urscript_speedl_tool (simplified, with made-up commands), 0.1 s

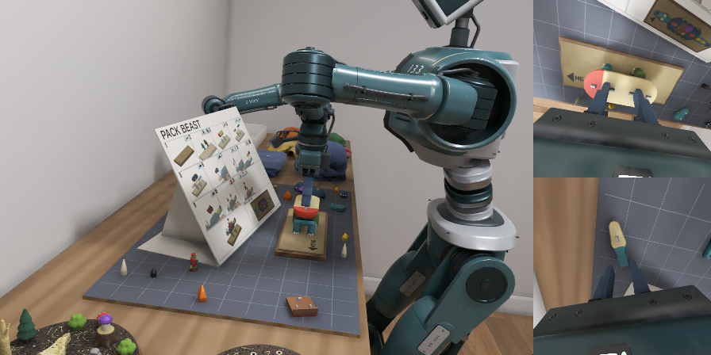R -140 410 1399, -1 100 0, 96 1 29, 28. L 119 359 1103, 0 100 0, 14 0 99, 42. Base. Camera 461, 2 28 96, 100 -7 0

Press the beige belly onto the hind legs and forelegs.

right: speedl(in_tool([0.000, 0.000, 0.000, 0.00, 0.00, 0.00]), a=5)
right: rq_move(190)
left: speedl(in_tool([0.000, 0.000, 0.012, 0.00, 0.00, 0.00]), a=5)
left: rq_move(163)
set_base([0.000, 0.000, 0.00])
